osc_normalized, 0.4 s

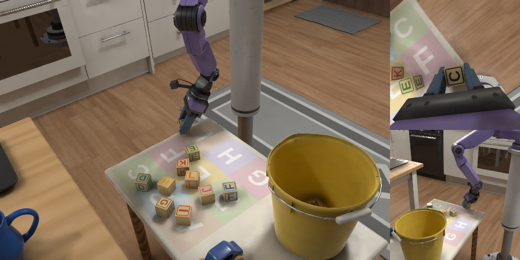R 241 -208 44, 16 -46 -87, -96 -29 -2, 43. Camera 1220 34 797, -78 -16 -61, -14 99 -8

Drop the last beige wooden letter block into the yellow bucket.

[0.305, 0.188, 0.317, -0.218, -0.170, 0.309, 0.40]
